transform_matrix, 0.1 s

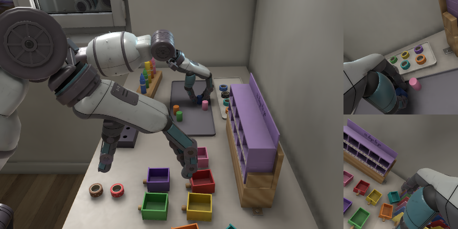R 684 -154 228, 0 0 -100, 100 0 0, 119, tips 21 -14 152, 30 130 154, 6 130 155. L 812 408 34, 3 2 -100, -94 -33 -4, 13, tips 22 -43 152, 34 -76 154, 9 -77 154. Base. Camera 752 -498 554, -4 83 -55, 100 2 -4
right matrix: 0.000 1.000 0.000 0.684 1.000 0.000 0.000 -0.154 0.000 0.000 -1.000 0.228; gripper: 0.119; thumb: 0.021 -0.014 0.152; index: 0.030 0.130 0.154; middle: 0.006 0.130 0.155
left matrix: 0.329 -0.944 0.034 0.812 -0.944 -0.329 0.017 0.408 -0.005 -0.037 -0.999 0.034; gripper: 0.013; thumb: 0.022 -0.043 0.152; index: 0.034 -0.076 0.154; middle: 0.009 -0.077 0.154
base: 0.000 0.000 0.000

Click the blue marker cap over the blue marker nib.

left matrix: 0.329 -0.944 0.033 0.807 -0.944 -0.329 0.017 0.410 -0.005 -0.037 -0.999 0.048; gripper: 0.000; thumb: 0.023 -0.052 0.150; index: 0.033 -0.070 0.152; middle: 0.009 -0.072 0.152
